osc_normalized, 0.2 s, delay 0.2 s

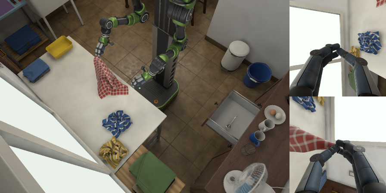R 476 -183 630, 89 32 -31, 30 10 95, 0, tips 0 -3 145, 12 4 147, -12 3 147. L 480 192 630, 88 -36 -33, -30 12 -94, 0, tips 0 5 144, 12 -3 146, -12 -3 146. Base. Camera 873 715 1827, -29 -31 -91, -68 73 -3

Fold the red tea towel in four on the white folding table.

[0.000, 0.000, 0.000, 0.000, 0.000, 0.000, 1.00, 0.000, 0.000, 0.000, 0.000, 0.000, 0.000, 0.000, 0.000, 0.000, 0.000, 0.000, 0.000, 0.000, 0.000, 0.000, 1.00, 0.000, 0.000, 0.000, 0.000, 0.000, 0.000, 0.000, 0.000, 0.000, -0.014, -0.350, 0.000]
